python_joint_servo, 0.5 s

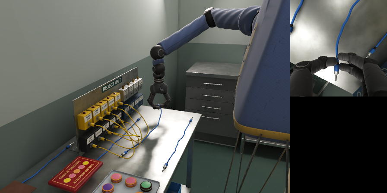R joints 96 59 -121 111 -65 -8 110, 643 -427 75, 1 -3 -100, 87 50 -1, 2, tips 0 -16 158, 15 6 160, -15 12 160. Torso joints 858. Base. Camera 150 938 689, 37 -86 -35, -92 -39 -2
arm.servo_j([1.670, 1.033, -2.117, 1.938, -1.138, -0.139, 1.915])
arm.gripper.move(0.002)
arm.move_thumb(0.000, -0.016, 0.158)
arm.move_index(0.015, 0.006, 0.160)
arm.move_middle(-0.015, 0.012, 0.160)
torso.move(0.858)
base.move(0.000, 0.000, 0.000)

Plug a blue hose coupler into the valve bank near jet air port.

arm.servo_j([1.724, 1.024, -2.160, 1.891, -1.108, -0.096, 1.246])
arm.gripper.move(0.000)
arm.move_thumb(0.000, -0.008, 0.155)
arm.move_index(0.015, 0.000, 0.157)
arm.move_middle(-0.015, 0.006, 0.157)
torso.move(0.857)
